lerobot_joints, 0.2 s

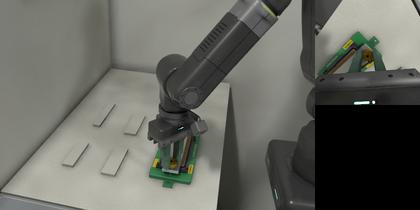R joints -21 32 108 0 39 65, 436 73 53, 0 0 -100, 70 72 0, 25. Torso joints 467. Camera 401 703 566, 10 -86 -50, -99 -13 3
{"j1.pos": -20.7, "j2.pos": 32.4, "j3.pos": 108.4, "j4.pos": 0.2, "j5.pos": 39.1, "j6.pos": 64.8, "grip.pos": 23, "t1.pos": 467.4}

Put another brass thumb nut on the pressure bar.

{"j1.pos": -20.8, "j2.pos": 32.5, "j3.pos": 108.5, "j4.pos": 0.2, "j5.pos": 39.0, "j6.pos": 94.5, "grip.pos": 9, "t1.pos": 467.3}
